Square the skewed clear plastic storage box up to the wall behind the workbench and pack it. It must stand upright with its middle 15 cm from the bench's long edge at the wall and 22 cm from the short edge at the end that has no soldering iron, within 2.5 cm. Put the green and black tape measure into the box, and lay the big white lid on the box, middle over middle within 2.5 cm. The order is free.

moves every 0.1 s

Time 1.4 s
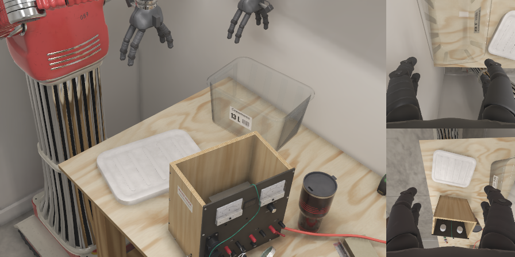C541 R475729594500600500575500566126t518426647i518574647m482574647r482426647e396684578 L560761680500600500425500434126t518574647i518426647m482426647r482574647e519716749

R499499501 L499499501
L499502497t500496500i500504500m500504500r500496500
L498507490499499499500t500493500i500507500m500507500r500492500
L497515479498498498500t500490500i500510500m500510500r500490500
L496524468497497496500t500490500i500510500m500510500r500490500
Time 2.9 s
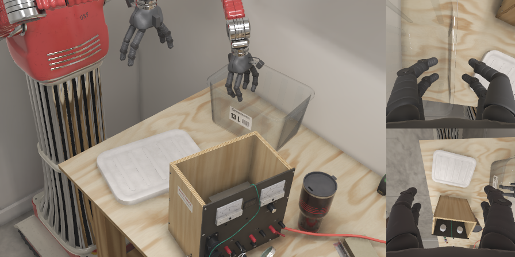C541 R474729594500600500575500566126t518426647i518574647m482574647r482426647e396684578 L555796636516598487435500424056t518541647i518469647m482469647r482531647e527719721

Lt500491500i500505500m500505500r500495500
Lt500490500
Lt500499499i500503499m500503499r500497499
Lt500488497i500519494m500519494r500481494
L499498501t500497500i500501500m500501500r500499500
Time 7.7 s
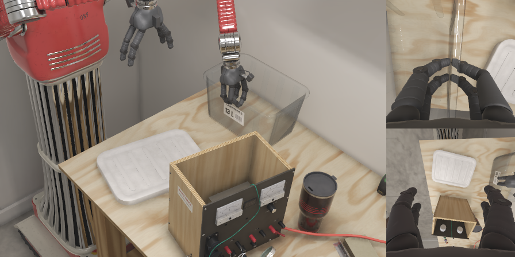C541 R475729594500600500575500566126t518426647i518574647m482574647r482426647e396684578 L549813643516598486429501429000t518506645i518494645m482492646r482505645e527727728

L477499524499506501500
L480499520499504502500
L485499515499503502500
L491499510r500465473
hold
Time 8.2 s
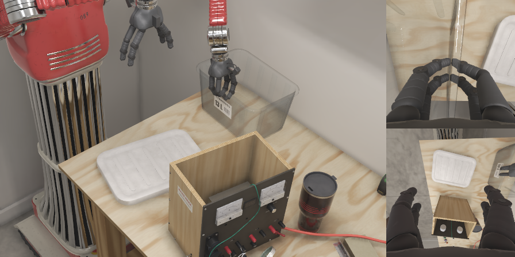C541 R475729594500600500575500566126t518426647i518574647m482574647r482426647e396684578 L540813652515598485423502436000t518507645i518494645m482492646r482504645e525729739

hold
hold
L500499502499498502500
L500499502499496502500
L500499502499496501500
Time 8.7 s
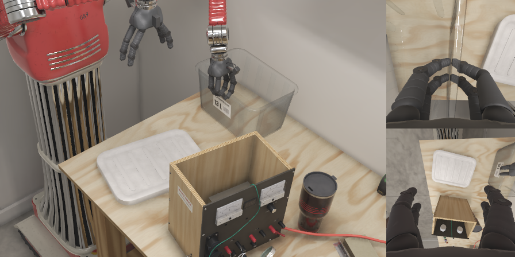C541 R474729594500600500575500566126t518426647i518574647m482574647r482426647e396684578 L540813652515598485425501434000t518507645i518494645m482492646r482504645e525729739

L500499502499496501500
hold
Lr500465474
L499499501
hold
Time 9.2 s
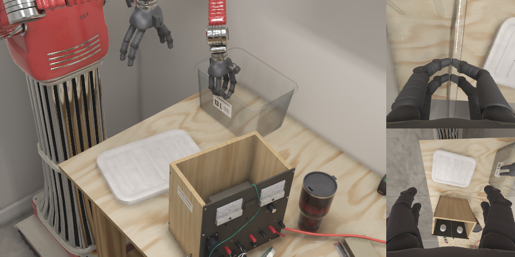C541 R474729594500600500575500566126t518426647i518574647m482574647r482426647e396684578 L540813653515598486426502433000t518507645i518494645m482492646r482504645e525729739

hold
L500499500499498502500
L500499500499497502500
L501499499499497501500
L500499499499497501500
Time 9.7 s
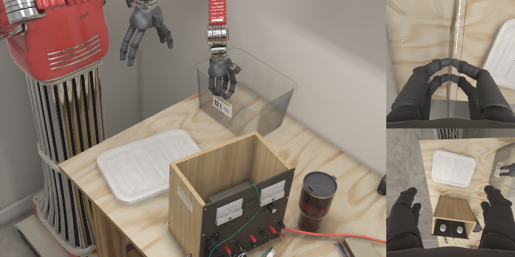C541 R475729594500600500575500566126t518426647i518574647m482574647r482426647e396684578 L540813652516598486428502431000t518507645i518494645m482492646r482504645e525728738

hold
hold
hold
Rt500503500i500497500m500497500r500503500 L500499501t500486493i500522488m500523488r500481489
Rt500507500i500493500m500493500r500507500 Lt500501500i500501500m500501500r500499500
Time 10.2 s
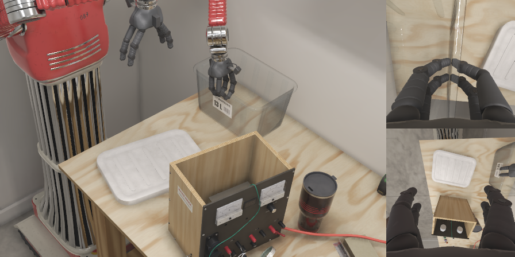C541 R474729594500600500575500566126t518427647i518573647m482573647r482427647e396684578 L540813652516598486429502430000t518507645i518494646m482492646r482505645e525728738

Rt500510500i500491500m500491500r500509500 Li500499500m500499500r500501500
Rt500510500i500490500m500490500r500510500 L500499501499499501500
Rt500509500i500490500m500490500r500510500 Lt500499499i500500499m500500499
Rt500507500i500489500m500489500r500511500 Lt500500499i500500499m500500499r500500499
Rt500505500i500489500m500489500r500511500 Lt500504500i500495500m500496500r500504500
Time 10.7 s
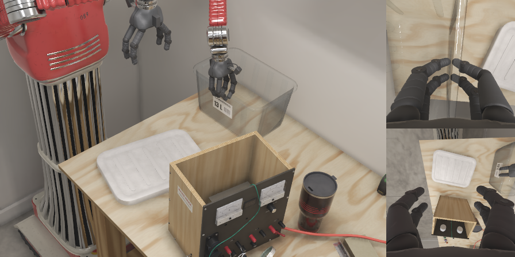C541 R475729594500600500575500566099t518442647i518557647m482557647r482443647e396684578 L541813652515598486429500429003t518510645i518492646m482490646r482507646e525729738

Rt500505500i500489500m500489500r500511500 Lt500510500i500489500m500490500r500512500
Rt500506500i500489500m500489500r500511500 Lt500515501i500487501m500488501r500516501
Rt500507500i500489500m500489500r500511500 Lt500514501i500487501m500488501r500515501
Rt500508500i500489500m500489500r500511500 Lt500511501i500488501m500488501r500513501
Rt500509500i500489500m500489500r500511500 Lt500510500i500488500m500488500r500511500
